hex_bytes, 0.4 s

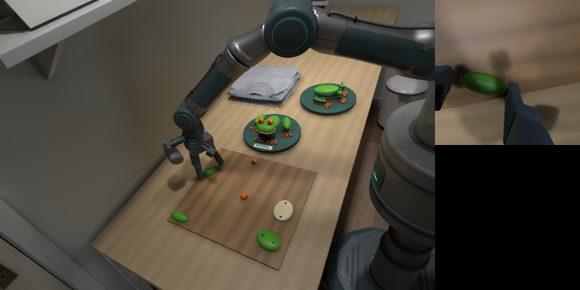R -193 713 666, -7 100 -5, -83 -9 -55, 72. Base. Camera 748, -12 66 74, 98 18 0

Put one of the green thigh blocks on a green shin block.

8007F58A7800800800345800800800
